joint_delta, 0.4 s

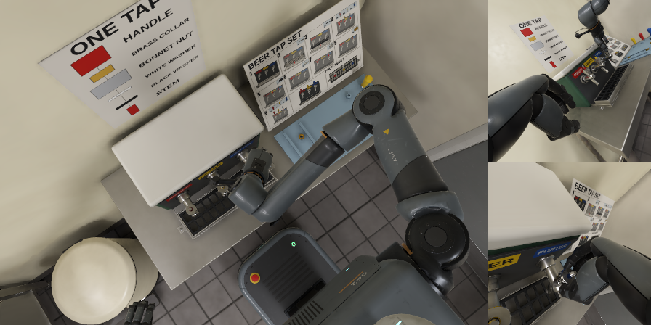R joints 65 43 -98 117 46 -102 159, 456 -114 987, 1 0 -100, 47 -88 0, 24, tips 15 25 123, 25 67 124, 6 64 123, -14 42 57. L joints -40 41 9 93 -48 58 68, 330 371 977, 37 -39 -84, -61 59 -54, 22, tips 17 -27 123, 25 -66 124, 6 -66 125, -14 -66 121. Torso joints 843. Base. Camera 316 44 2107, 15 -13 -98, -65 -76 0

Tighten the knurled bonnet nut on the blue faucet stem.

R495492514488517487516506t501497500i500503500m500502500r500499500 L501500499500500500500501t500501500i500500500m500500500r500500500 B500500500
